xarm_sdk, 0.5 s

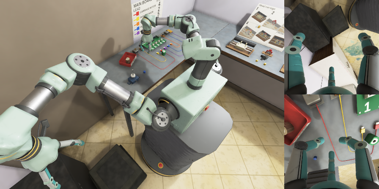R 592 -253 95, 0 0 -100, -73 -69 0, 46, tips 0 -31 147, 27 15 147, -27 15 146. L 164 589 278, 0 0 -100, 0 -100 0, 142, tips 0 82 147, 71 -41 147, -71 -41 147. Base. Camera -96 426 787, 43 -39 -81, -68 -74 -1
right.set_servo_cartesian([592.1, -253.4, 95.1, -179.9, -0.2, -46.6])
right.set_gripper_position(273)
right.move_thumb(0.0, -30.7, 146.9)
right.move_index(26.7, 15.3, 146.7)
right.move_middle(-26.9, 15.3, 146.3)
left.set_servo_cartesian([164.3, 588.5, 277.9, 179.9, 0.1, 0.1])
left.set_gripper_position(850)
left.move_thumb(0.0, 82.0, 146.6)
left.move_index(71.1, -41.0, 146.5)
left.move_middle(-71.1, -41.1, 146.5)
base.move(0.0, 0.0, 0.0)

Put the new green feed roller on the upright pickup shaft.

right.set_servo_cartesian([532.0, -383.9, 86.7, -180.4, 0.2, -31.4])
right.set_gripper_position(272)
right.move_thumb(0.0, -30.6, 146.9)
right.move_index(26.6, 15.3, 146.8)
right.move_middle(-26.5, 15.2, 146.2)
left.set_servo_cartesian([164.4, 587.7, 278.3, 180.0, 0.1, 0.0])
base.move(0.2, 0.1, 0.0)
